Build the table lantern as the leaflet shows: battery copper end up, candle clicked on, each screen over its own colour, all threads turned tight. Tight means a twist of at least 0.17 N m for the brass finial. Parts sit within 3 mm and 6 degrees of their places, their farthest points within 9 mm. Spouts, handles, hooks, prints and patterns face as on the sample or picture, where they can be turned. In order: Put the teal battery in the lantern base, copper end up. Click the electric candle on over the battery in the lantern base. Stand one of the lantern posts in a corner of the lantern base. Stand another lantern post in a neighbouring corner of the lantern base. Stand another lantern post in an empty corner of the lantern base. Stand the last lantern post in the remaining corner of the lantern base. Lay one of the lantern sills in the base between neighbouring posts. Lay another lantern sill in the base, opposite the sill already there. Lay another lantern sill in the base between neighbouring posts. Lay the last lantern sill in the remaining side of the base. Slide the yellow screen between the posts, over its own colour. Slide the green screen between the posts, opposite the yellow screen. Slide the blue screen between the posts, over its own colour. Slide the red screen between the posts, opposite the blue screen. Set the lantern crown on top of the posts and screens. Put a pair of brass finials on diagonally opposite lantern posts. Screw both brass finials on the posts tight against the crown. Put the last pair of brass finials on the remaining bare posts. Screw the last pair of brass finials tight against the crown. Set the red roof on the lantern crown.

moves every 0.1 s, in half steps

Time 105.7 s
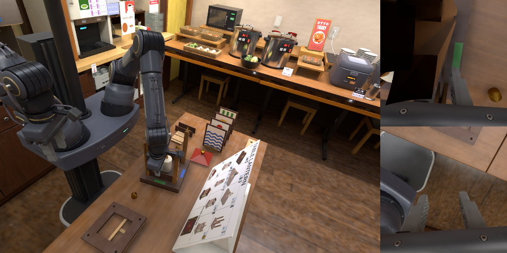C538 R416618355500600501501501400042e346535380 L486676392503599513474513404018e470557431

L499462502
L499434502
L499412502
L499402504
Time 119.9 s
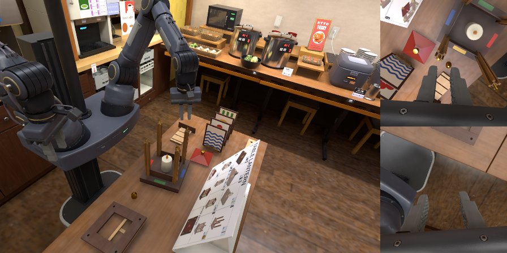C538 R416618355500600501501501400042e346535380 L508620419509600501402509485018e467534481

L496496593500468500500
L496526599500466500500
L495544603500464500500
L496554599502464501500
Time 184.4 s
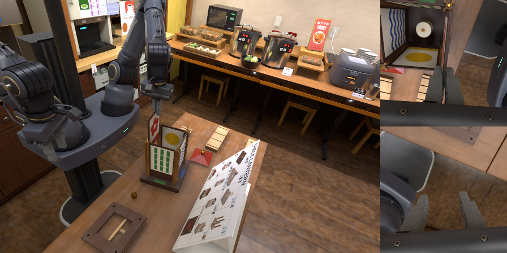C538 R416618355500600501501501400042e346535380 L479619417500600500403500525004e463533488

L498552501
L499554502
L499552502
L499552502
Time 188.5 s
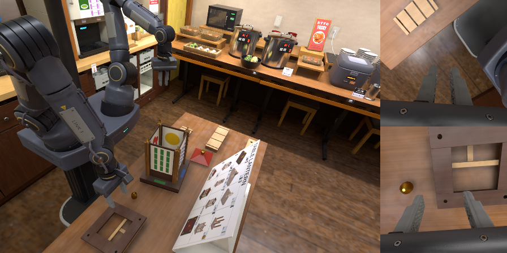C538 R454672354513599494457500410054e419541358 L478618481500600499407500463018e413534517

L498500499
hold
L496500499
hold
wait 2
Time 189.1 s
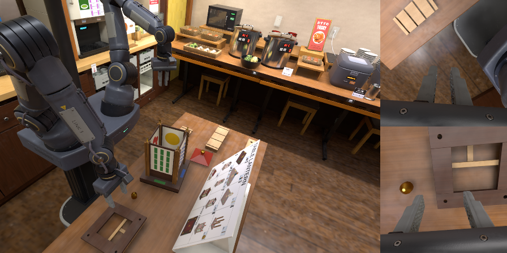C538 R454672354513599494457500410054e419541358 L478618481500600500407500463018e414534517

R505514497500502500500
R512528493
R519542491 L498500499
R524548488
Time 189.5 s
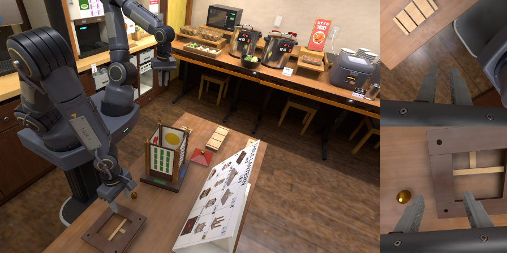C538 R457679353513599494457500410054e426545357 L478619480500600500407500463018e414534517

R519542491
R512532493
R507526496
R505524497
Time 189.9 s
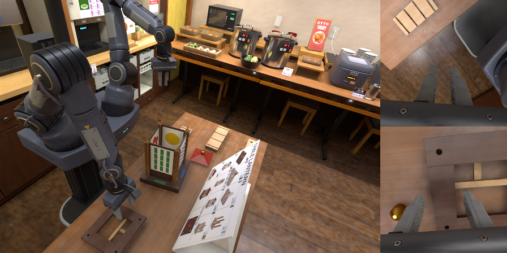C538 R460687351513599494457500410054e435552357 L478619480500600499407500463018e414534517

R502524499
R501522498500500500460
R500512500500500500460
R500502500498500499460
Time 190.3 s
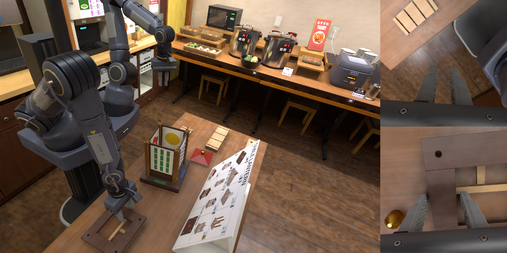C538 R461690351513599494457500410039e439555358 L478619480500600500407500463018e414534517

R498498501498500499460
R498498501500500500490
R498500499500500500490
R498498499500500500490
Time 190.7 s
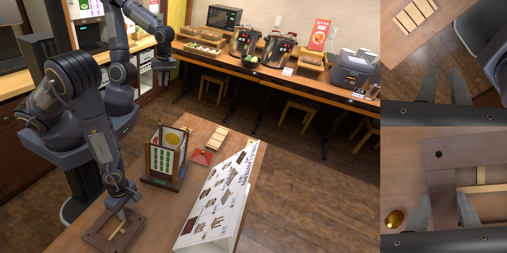C538 R461690351513599493457500410035e440555359 L478619480500600500407500463018e414534517

R498498499
hold
hold
hold
R495482503
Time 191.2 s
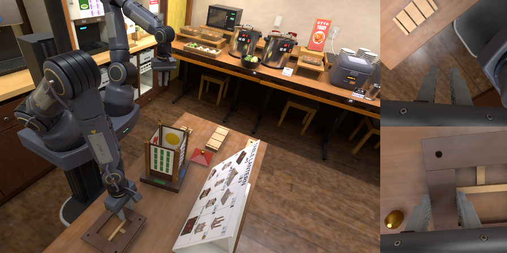C538 R461690351513599494457500410035e439555358 L478619480500600500407500463018e414534517

R493462504
R493438504500508500500
R494424507502516501500
R502408513501524502500
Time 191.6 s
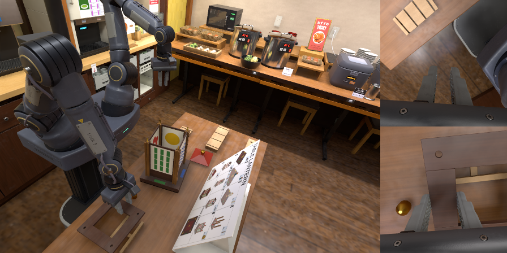C538 R460679352512599493451500413035e428546357 L478619480500600499407500463018e413534517

R513402520501530502500
R525398528501534502500
R535402531503534503500
R546406534503534503500
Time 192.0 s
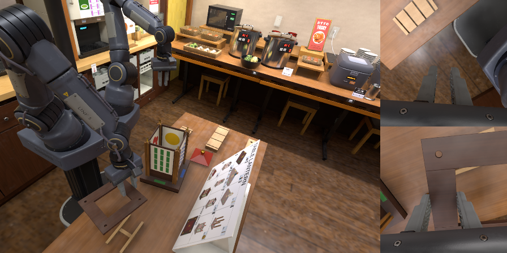C538 R465658357508599492432500427035e414537362 L478619480500600500407500463018e414534517

R552414536503534503500
R557416539501536502500
R559420540501534502500
R563424541504534501500
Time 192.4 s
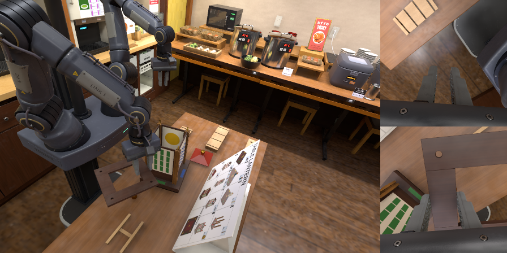C538 R477640365504600492416500447035e412534368 L478619480500600500407500463018e414534517

R565428542504534501500
R568428547504534501500
R566432552502534501500
R566438559502534501500
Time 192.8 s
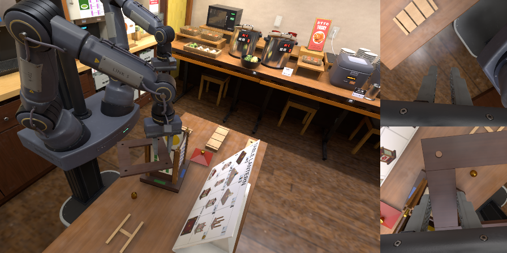C538 R492625375502600494405500470035e419535374 L478619480500600500407500463018e414534517

R563442562504534501500
R562448568504534499500
R561452576504534499500
R557460583502534499500
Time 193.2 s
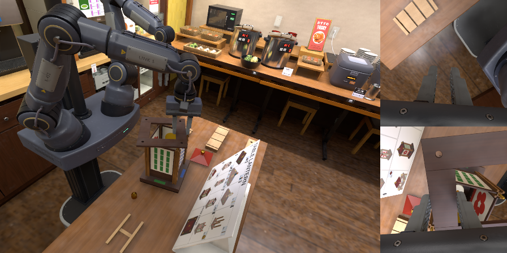C538 R506614389500600497400500495035e430539383 L478619480500600500407500463018e414534517

R554468586502534499500
R548478587504532499500
R539486580504530499500
R527490564502522499500
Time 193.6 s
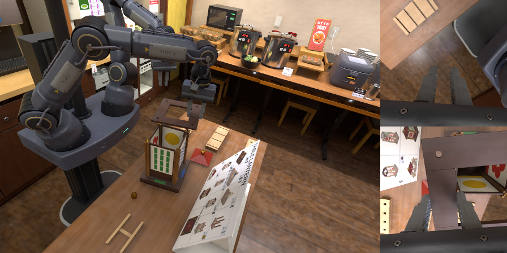C538 R517609408499600499402500519035e440546394 L478619481500600499407500463018e413534517

R518494545502514499500
R507498521501508498500
hold
R496498499
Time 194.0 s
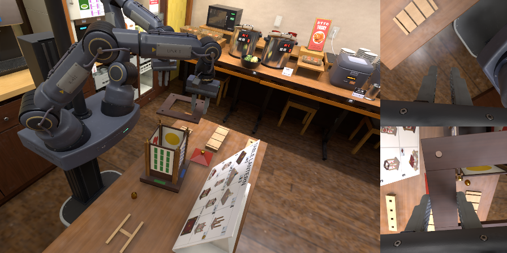C538 R520608414500600500403500526035e442548398 L478619481500600499407500463018e413534517

hold
R497500497502500501500
R490510493501500502500
R482520484503500503500e493492479
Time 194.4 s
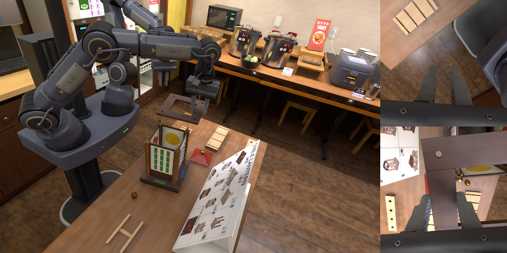C538 R519610413500600500403500526035e442548398 L478619481500600499407500463018e413534517

R470536473503500503500e486486469
R461550464505500506500
R459556463506500508500
R460554466506500508500
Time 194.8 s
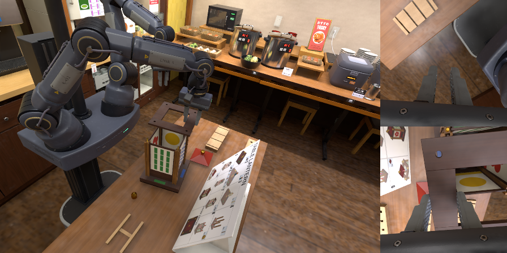C538 R512620407496600504404495526035e439545391 L478619481500600499407500463018e413534517

R469544472
R476532481501500502500
R486524490
R493520496
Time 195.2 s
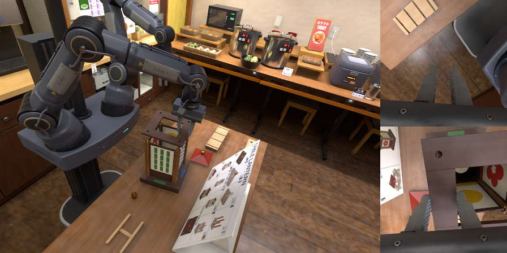C538 R508628403494600505404493526035e438544388 L478619481500600499407500463018e413534517

R496512499
hold
hold
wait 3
R497498497
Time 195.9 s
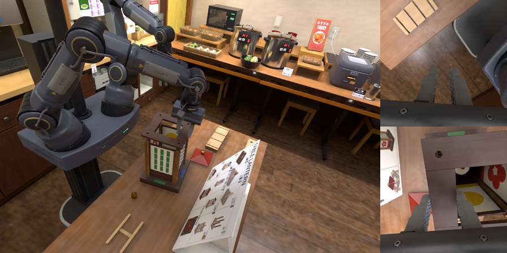C538 R507629403494600505404493526035e438545388 L478619481500600499407500463018e413534517

hold
hold
hold
R498500501
R498502501
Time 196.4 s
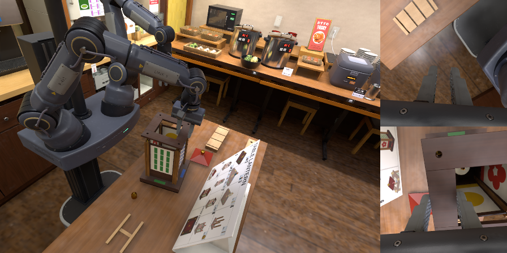C538 R507630402494600505404493526035e438545388 L478619481500600499407500463018e413534517

R498506501
R496508499
R496510499
R498508499
